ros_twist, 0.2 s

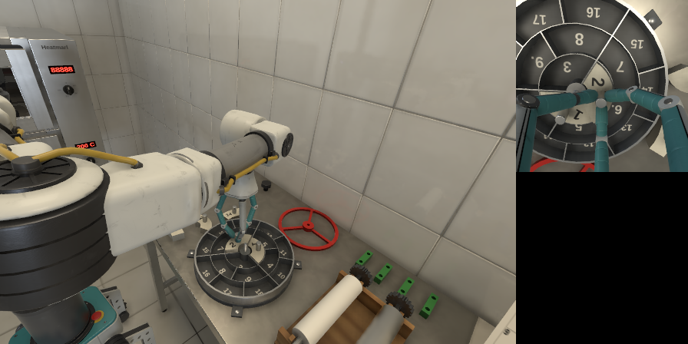R 369 -511 63, -1 1 -100, 62 79 0, 9, tips 0 -12 199, 9 5 199, -9 5 199. Base. Camera 6 -819 543, 70 50 -51, 61 -79 7

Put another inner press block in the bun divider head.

twist: {linear: {x: -0.004, y: -0.002, z: -0.027}, angular: {x: 0.00, y: 0.00, z: 0.00}}
gripper: {position: 0.000}
thumb: {thumb_x: 0.000, thumb_y: 0.000, thumb_z: 0.000}
index: {index_x: 0.000, index_y: 0.000, index_z: 0.000}
middle: {middle_x: 0.000, middle_y: 0.000, middle_z: 0.000}
cmd_vel: {linear: {x: 0.000, y: 0.000}, angular: {z: 0.00}}
